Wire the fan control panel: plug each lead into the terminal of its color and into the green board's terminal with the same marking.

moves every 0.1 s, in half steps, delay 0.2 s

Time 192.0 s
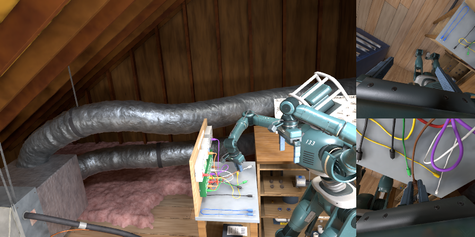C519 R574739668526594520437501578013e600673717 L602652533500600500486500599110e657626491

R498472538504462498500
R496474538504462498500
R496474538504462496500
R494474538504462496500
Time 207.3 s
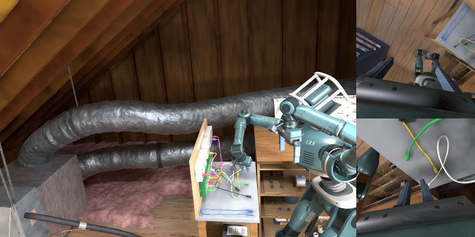C519 R582738662530584544417500556025e591667705 L602651533500600500486500599110e657626491

R499550476502538498500
R497542486500536498500
R499528492500526498500
R500514498500516500500e500504500
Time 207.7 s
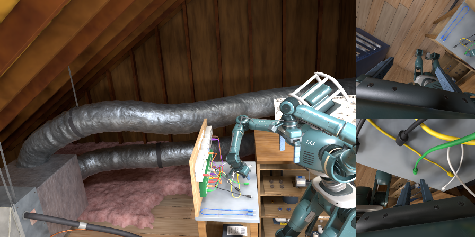C519 R582749656543583536437499577025e587674699 L602651533500600500486500599110e657626491

R500506500500508500500e500500500
R500504500500504500500e500500500
R500502500
hold
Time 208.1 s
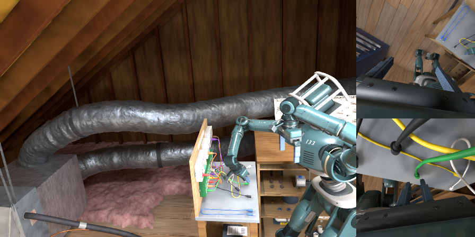C519 R582752655547583531446500584025e586676699 L602651533499600500486500599110e657626491

hold
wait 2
R498502502493502509496
R496502504488502519500
R495502506485502525500
